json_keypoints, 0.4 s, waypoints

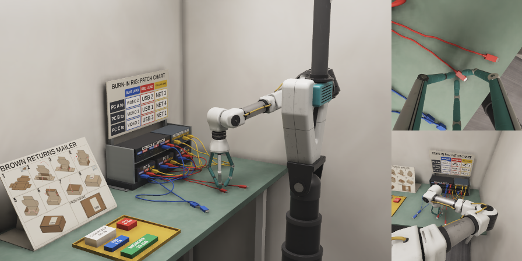R 435 -206 28, -4 1 -100, -100 6 4, 19, tips 0 -10 199, 19 11 200, -13 8 199. Base. Camera -510 1583 781, 50 -83 -25, -86 -51 0
{"arm": {"points": [440.2, -206.8, 148.1, 454.6, -207.3, 27.4, 415.7, -204.8, 29.1], "thumb": [0.0, -10.5, 199.5], "index": [19.2, 10.8, 199.8], "middle": [-13.0, 7.7, 199.4]}, "base": [0.0, 0.0, 0.000]}

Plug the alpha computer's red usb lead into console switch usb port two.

{"arm": {"points": [440.3, -207.6, 132.6, 455.2, -208.2, 11.9, 416.2, -205.7, 13.4], "thumb": [0.0, -10.7, 198.7], "index": [19.3, 10.8, 199.7], "middle": [-13.2, 7.2, 199.2]}, "base": [0.0, -0.1, 0.000]}
